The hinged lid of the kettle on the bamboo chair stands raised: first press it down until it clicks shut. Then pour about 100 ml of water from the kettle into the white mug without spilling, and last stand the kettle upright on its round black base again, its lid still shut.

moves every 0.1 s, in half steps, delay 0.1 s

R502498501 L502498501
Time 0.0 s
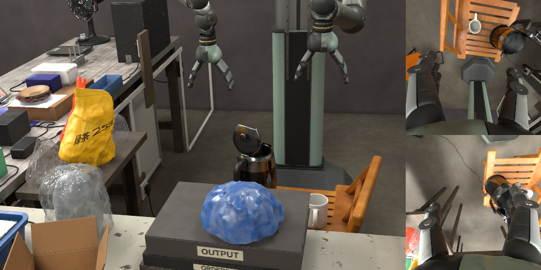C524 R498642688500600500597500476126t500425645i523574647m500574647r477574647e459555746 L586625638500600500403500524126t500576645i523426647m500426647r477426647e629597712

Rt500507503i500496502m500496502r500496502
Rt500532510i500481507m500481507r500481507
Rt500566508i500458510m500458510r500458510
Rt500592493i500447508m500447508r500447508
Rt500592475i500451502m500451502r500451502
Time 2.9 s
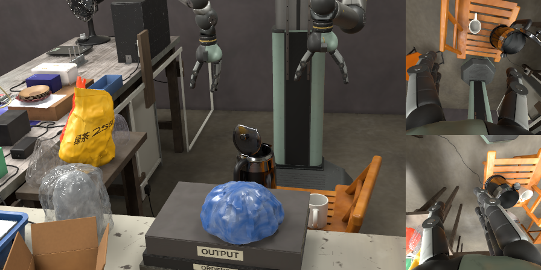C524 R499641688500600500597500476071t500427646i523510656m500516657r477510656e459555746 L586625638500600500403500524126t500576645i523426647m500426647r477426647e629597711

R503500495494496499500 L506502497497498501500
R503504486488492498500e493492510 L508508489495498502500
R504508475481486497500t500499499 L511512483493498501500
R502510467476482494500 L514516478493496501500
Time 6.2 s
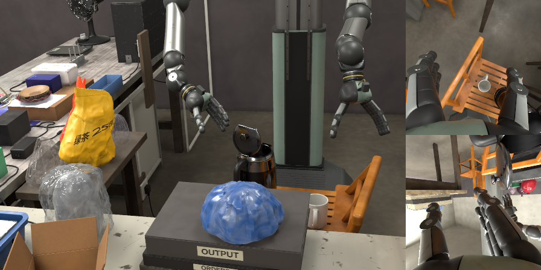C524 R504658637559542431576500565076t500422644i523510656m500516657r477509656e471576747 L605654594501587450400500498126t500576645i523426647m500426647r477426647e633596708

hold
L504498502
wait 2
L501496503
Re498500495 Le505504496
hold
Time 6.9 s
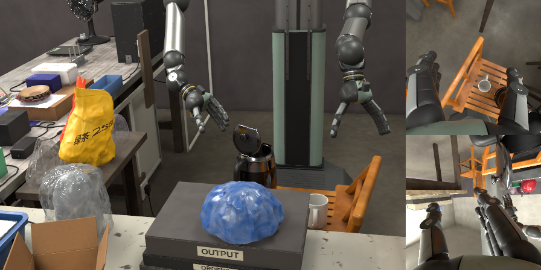C524 R504658637559542431576500565076t500422644i523510656m500516657r477509656e471575747 L605654594501587450400500498126t500576645i523426647m500426647r477426647e634596708

R502496501e494504499 Le501508494
Re493506501
hold
Re495508502 Le500512496
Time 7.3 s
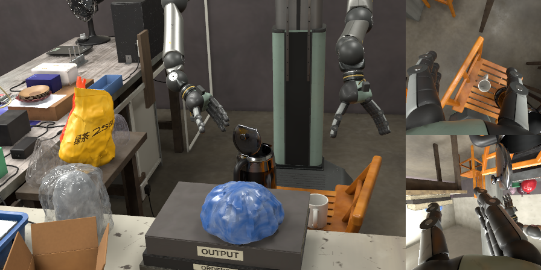C524 R504658637559542431576500565076t500422644i523510656m500516657r477509656e469576748 L605654594501587450400500498126t500576645i523426647m500426647r477426647e634599708

Re491512504 Le500518496
Re488514505 Le500522496
R502494501e489512503 Le501518494
Re491512504 Le501520494
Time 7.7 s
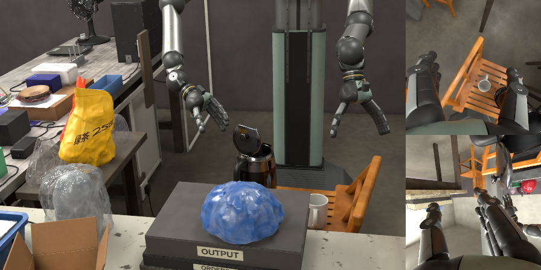C524 R504658637559542431576500565076t500422644i523510656m500516657r477509656e466579750 L605654594501587450400500498126t500576645i523426647m500426647r477426647e635604708

Re489514503 L503496499e501522494
Re489516503 Le501526494
Re488518505 Le502528492
Re488518505 Le502528492
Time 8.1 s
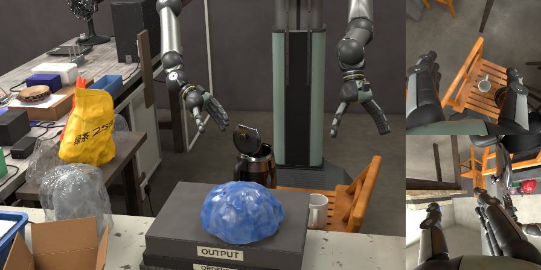C524 R504658637559542431576500565076t500422644i523510656m500516657r477509656e463582752 L605654594501587450400500498126t500576645i523426647m500426647r477426647e636610707

Re488518505 Le502528492
Re488520505 Le500530491
Re488520505 Le501532489
Re488522505 Le501532489
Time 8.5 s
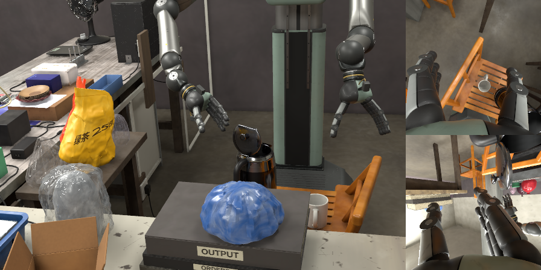C524 R504658637559542431576500565076t500422644i523510656m500516657r477509656e460586754 L605654594501587450400500498126t500576645i523426647m500426647r477426647e637617706

R502496501e488522505 Le502532488
Re488522505 Le502532488
Re491524504 Le502532488
Re491524504 Le500530487
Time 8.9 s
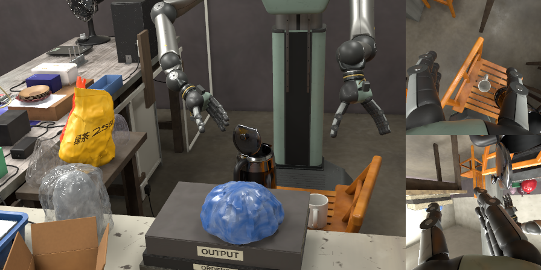C524 R504658637559542431576500565076t500422644i523510656m500516657r477509656e457590756 L605654594501587450400500498126t500576645i523426647m500426647r477426647e638625703

Re491522504 Le500530487
Re492524502 Le501530485
Re492524502 Le501530485
Re492526502 Le500530484
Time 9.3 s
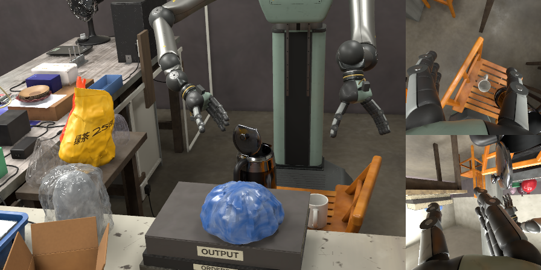C524 R504658637559542431576500565076t500422644i523510656m500516657r477509656e454595758 L605654594501587450400500498126t500576645i523426647m500426647r477426647e639632701

Re494526503 Le500528484
Re494526503 Le500528484
Re495524502 Le498526483
Re495526502 Le498526483
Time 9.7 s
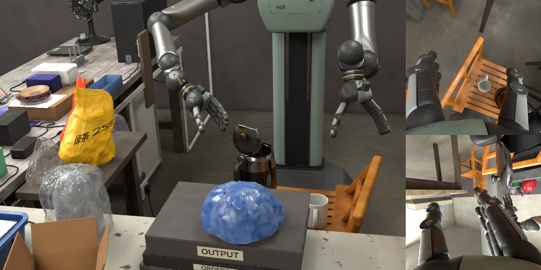C524 R504658637559542431576500565076t500422644i523510656m500516657r477509656e452600760 L605654594501587450400500498126t500576645i523426647m500426647r477426647e639639698

Re495526502 Le498526483
Re496526500 Le498526483
Re496526500 Le498524483
Re496526500 Le498524483
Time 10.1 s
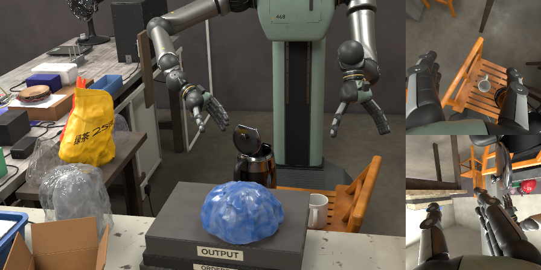C524 R504658637559542431576500565076t500422644i523510656m500516657r477509656e451606761 L605654594501587450400500498126t500576645i523426647m500426647r477426647e639645694

Re496528500 Le498524483
Re496530498 Le499524481
Re496530498 Le499524481
Re496528498 Le498522483
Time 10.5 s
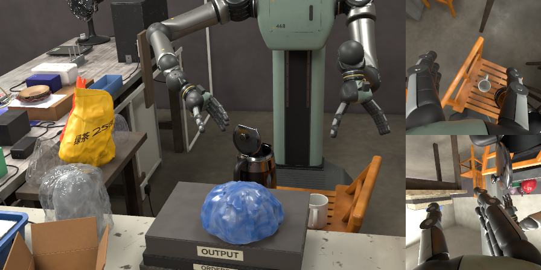C524 R504658637559542431576500565076t500422644i523510656m500516657r477509656e449612762 L605654594501587450400500498126t500576645i523426647m500426647r477426647e639650691

Re496528498 Le497522485
Re497528496 Le495522484
Re497530496 Le495522484
Re499530497 Le495520484
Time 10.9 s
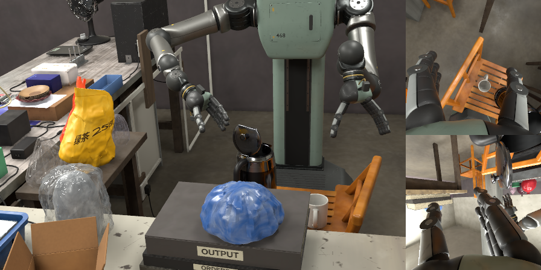C524 R504658637559542431576500565076t500422644i523510656m500516657r477509656e448618763 L605654594501587450400500498126t500576645i523426647m500426647r477426647e639655687

R502498501e499528497 Le497520485
Re498528495 Le495518484
Re498530495 Le495520484
Re500526496 Le496516486
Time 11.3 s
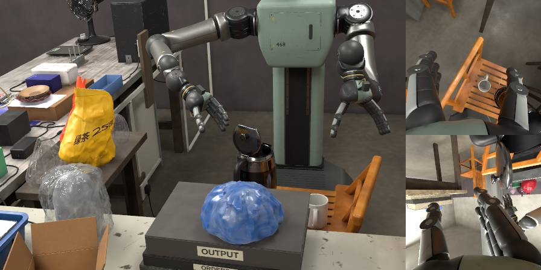C524 R504658637559542431576500565076t500422644i523510656m500516657r477509656e448624763 L605654594501587450400500498126t500576645i523426647m500426647r477426647e638660683

Re500522496 Le497514489
Re501520494 Le496512491
Re501520494 Le496512491
Re501518494 L502500501e497510494
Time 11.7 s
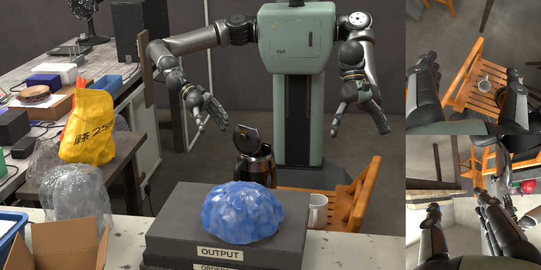C524 R504658637559542431576500565076t500422644i523510656m500516657r477509656e448628763 L605654594501587450400500498126t500576645i523426647m500426647r477426647e638662681

Re501518494 Le497510494
R504500502e501516494 Le497510494
Re501514494 Le497508494
hold
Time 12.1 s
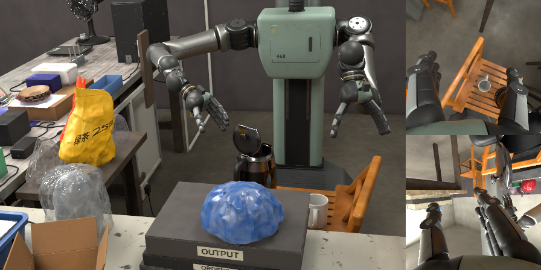C524 R504658637559542431576500565076t500422644i523510656m500516657r477509656e447631763 L605654594501587450400500498126t500576645i523426647m500426647r477426647e637664680

Re501510494 Le497506496
hold
hold
Re501506494 Le498502499
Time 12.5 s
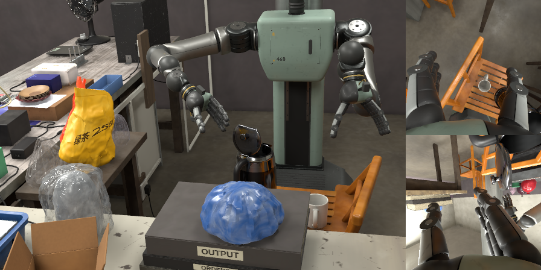C524 R504658637559542431576500565076t500422644i523510656m500516657r477509656e447632762 L605654594501587450400500498126t500576645i523426647m500426647r477426647e637665679

hold
R502500501
hold
hold
R523506503
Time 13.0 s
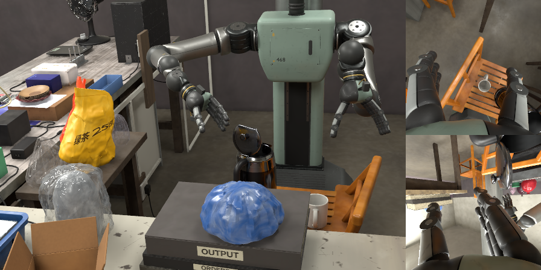C524 R504658637559542431576500565076t500422644i523510656m500516657r477509656e447633762 L605654594501587450400500498126t500576645i523426647m500426647r477426647e637665679

R544514508
R556514519
R558512531
R552508542
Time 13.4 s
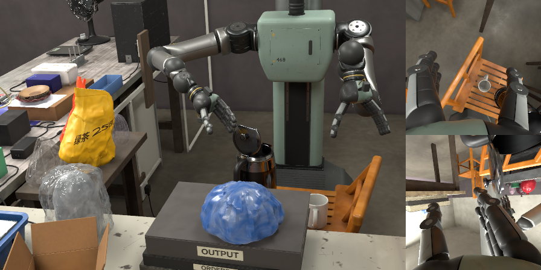C524 R515661641559542431576500565076t500422644i523509656m500516657r477509656e448635763 L605654594501587450400500498126t500576645i523426647m500426647r477426647e637665679

R544510549
R541518554
R543530555
R540544549
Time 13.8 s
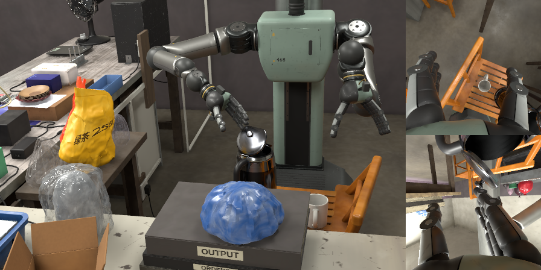C524 R523664651559542431576500565076t500422644i523509656m500516657r477509656e446636770 L605654594501587450400500498126t500576645i523426647m500426647r477426647e637665679

R535556541
R527554530
R517548518
R510538510
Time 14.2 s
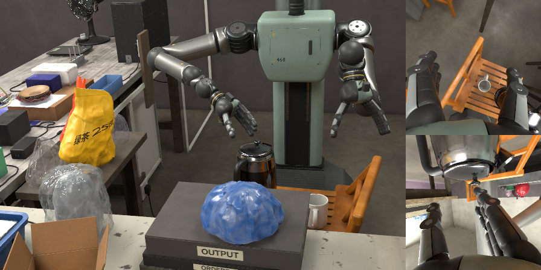C524 R529676659559542431576500565076t500422644i523509656m500516657r477509656e447639773 L605654594501587450400500498126t500576645i523426647m500426647r477426647e637665679

R506530506
R504524505
R502522505
R500524504
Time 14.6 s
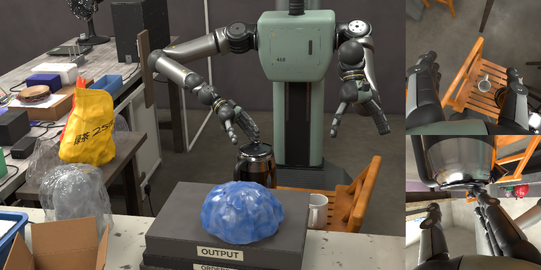C524 R530681660559541430576500565076t500422644i523508655m500516657r477509656e447641773 L605654594501587450400500498126t500576645i523426647m500426647r477426647e637665679

hold
R499522502
hold
R498520504
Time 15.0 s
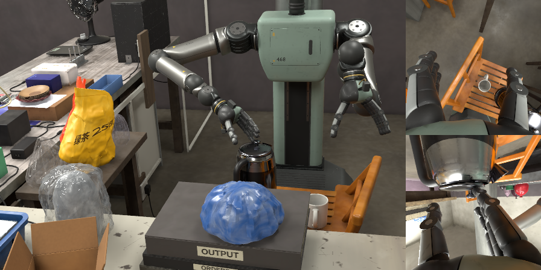C524 R530681660560540430576500565076t500422644i523508655m500516657r477509656e447641773 L605654594501587450400500498126t500576645i523426647m500426647r477426647e637665679

R496504507
R487486511
R464476508501502503500 L501498503
R438470496496502500500
